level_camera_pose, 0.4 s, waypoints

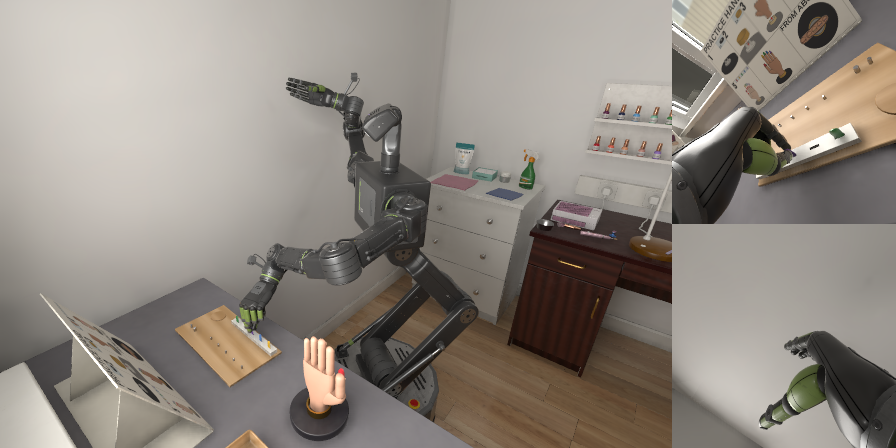R -133 117 1459, -74 -27 -61, -60 -13 79, 96, tips 15 -12 123, 21 106 124, 4 106 125, -13 107 122, -28 104 102. L -241 746 888, -2 97 -23, 54 21 82, 0, tips 13 -43 123, 16 -56 126, 7 -45 63, -10 -43 56, -22 -42 50. Base. Camera 789, 0 42 91, 100 -1 0
R467529615426473439440487579096t500500500i500500500m500500500r500500500l500500500 L440686472498597477554521582000t500500500i500500500m500500500r500500500l500500500 B500500500

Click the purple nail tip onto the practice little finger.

L440688472t501492497i502510497m500501500r500501501
